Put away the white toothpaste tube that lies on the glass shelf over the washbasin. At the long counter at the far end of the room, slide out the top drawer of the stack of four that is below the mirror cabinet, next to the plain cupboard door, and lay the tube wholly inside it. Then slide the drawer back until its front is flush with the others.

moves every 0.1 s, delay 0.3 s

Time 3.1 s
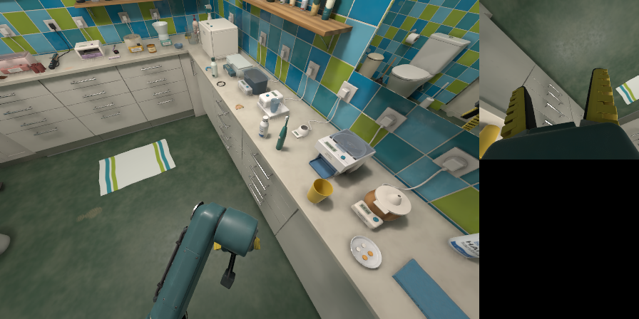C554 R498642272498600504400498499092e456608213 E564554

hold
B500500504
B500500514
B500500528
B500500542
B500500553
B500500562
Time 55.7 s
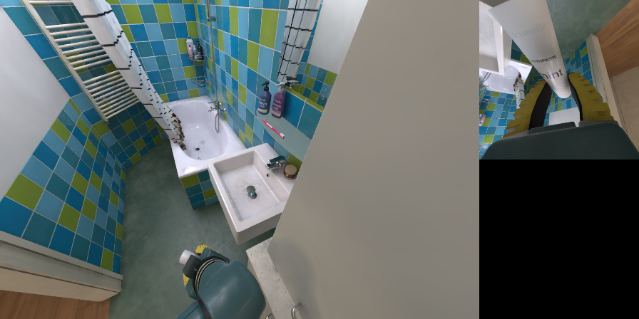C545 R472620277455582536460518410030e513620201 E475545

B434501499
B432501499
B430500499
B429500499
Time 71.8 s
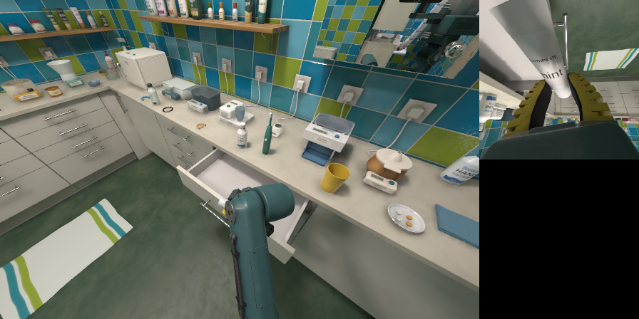C545 R494620320460582541448517416030e513610228 E475545

R521520539501504500500
R518529532502504500500
R512539520
R506545511
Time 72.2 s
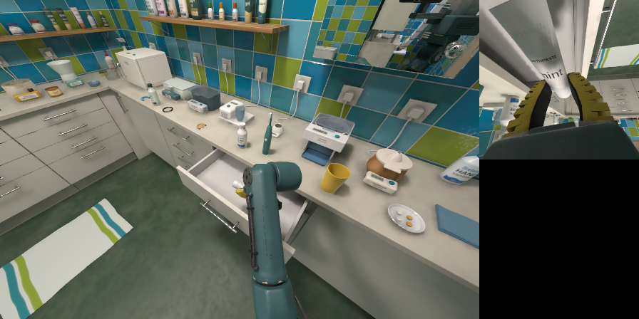C545 R505624340462581544442516420030e516602242 E475545

R503548505
R502545503
R501539501
R500531501
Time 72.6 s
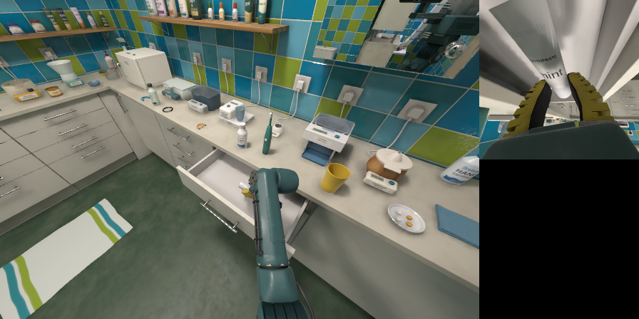C545 R509641348463581546440517422030e519601247 E475545

R500521500
R500513500
R500508499
hold
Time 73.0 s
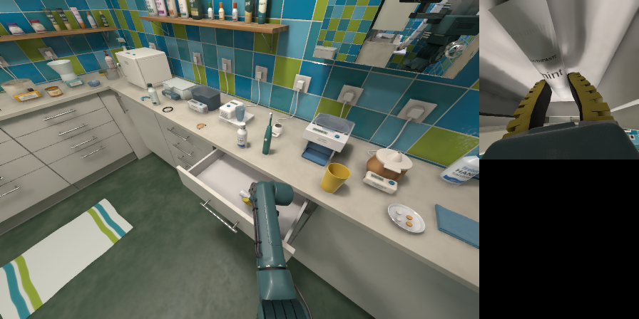C545 R510657349463581546440517422030e519604247 E475545

hold
R499500500500500500524
hold
R500500500
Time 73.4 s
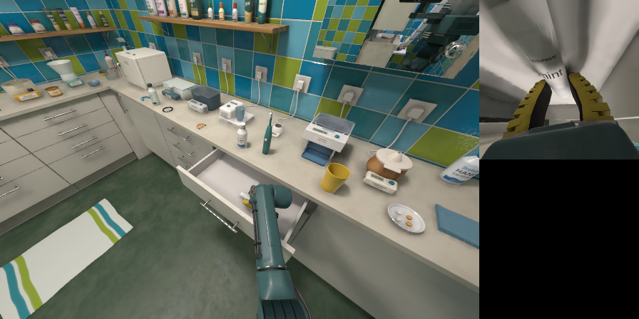C545 R510660349464581547440518422030e519605247 E475545

hold
R500499500
R500495499
R500489498
